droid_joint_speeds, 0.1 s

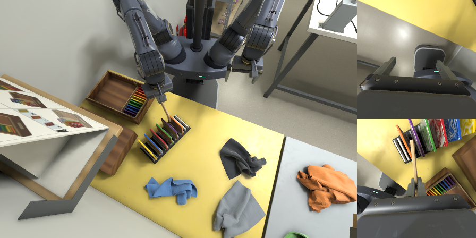R joints -13 34 14 71 -26 85 -5, 521 -107 167, 1 0 -100, 56 -83 0, 5. L joints -22 2 -12 104 -20 78 15, 370 231 172, 0 0 -100, 0 -100 0, 110. Torso joints 369. Base. Camera 884 56 801, -41 -10 -91, -16 99 -4

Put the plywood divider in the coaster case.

[0.18, -0.32, -0.15, 0.32, 0.10, -0.14, 0.33, 0.96, 0.00, 0.00, 0.00, 0.00, 0.00, 0.00, 0.00, 0.00, 0.000, 0.000, 0.000, 0.00]
